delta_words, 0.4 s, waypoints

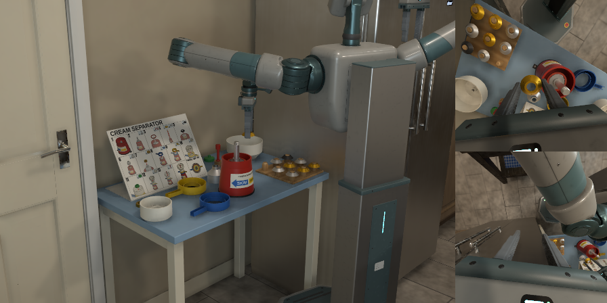R 745 265 2258, 0 100 -1, -86 0 -51, 60. L 91 665 2242, 0 100 0, -17 0 -99, 57. Base. Camera 883, 0 32 95, 100 0 0

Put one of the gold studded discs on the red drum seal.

R left 1 near 1 tipaway 0 L left 49 up 16 near 81 tipnear 1 close 4 B500500500
